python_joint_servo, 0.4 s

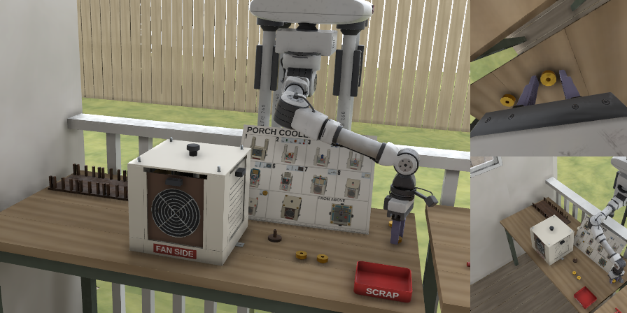R joints 0 85 -104 82 -94 75 8, 677 372 19, 1 0 -100, 97 -26 1, 43. Torso joints 656. Base. Camera 2144 283 658, -92 -25 -29, -27 96 3
arm.servo_j([0.008, 1.482, -1.820, 1.439, -1.635, 1.312, 0.145])
arm.gripper.move(0.043)
torso.move(0.656)
base.move(0.000, 0.000, 0.000)

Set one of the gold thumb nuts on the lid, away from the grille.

arm.servo_j([0.007, 1.476, -1.826, 1.434, -1.640, 1.306, 0.145])
arm.gripper.move(0.023)
